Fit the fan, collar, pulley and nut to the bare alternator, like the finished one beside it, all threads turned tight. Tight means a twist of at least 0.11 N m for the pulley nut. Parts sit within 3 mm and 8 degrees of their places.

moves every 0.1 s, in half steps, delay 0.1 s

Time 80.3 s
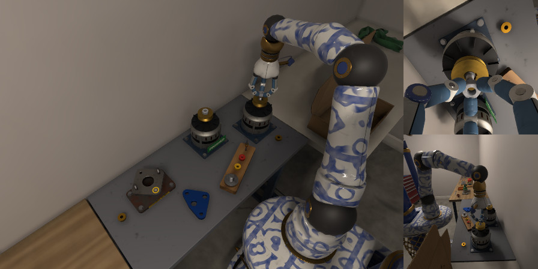C550 R554656436499600500476500403017t500485646i514508646m486508646e581577360

R502520504
R502522502
R500516500
hold
hold
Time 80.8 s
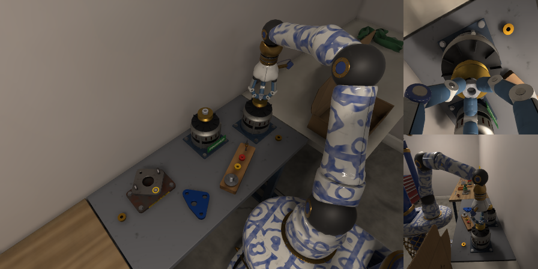C550 R555660436500600500476500403016t500485646i514508646m486508646e581578362

R498502498500516500500
R498502498500536500500
R498502498500570500500
R498502498500602500500
R498502498500618500500
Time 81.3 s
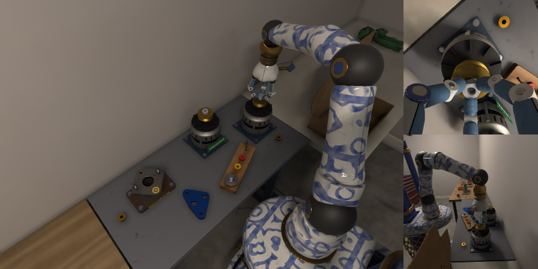C550 R555660436500600500450500413016t500484646i515507646m486508645e579577361

R498502498500622500500
R498502498500622502500
R498502498500622502500
R498502498500622500500
R498502500500622500500i482490489m518490489
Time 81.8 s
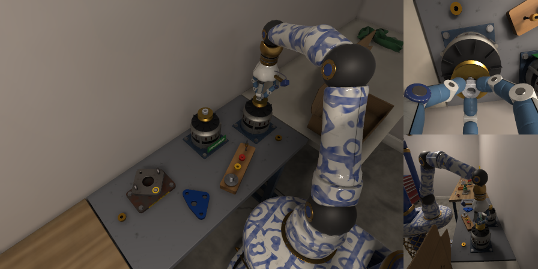C550 R555660436500600500400500506016t500484646i514508645m486508645e574577360

R498502500500622500500
R498502500500622500500
R498502500500620500500
R498502498502620500500
R498502500502622500500
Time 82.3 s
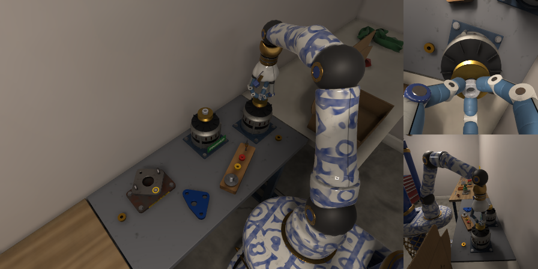C550 R555661436500600500461500592016t500484646i515507645m486508645e568576359

R498500500500622500500
R498500500500622500500
R498502500502620500500e488500497
R498502500502620500500
R498500500502620500500
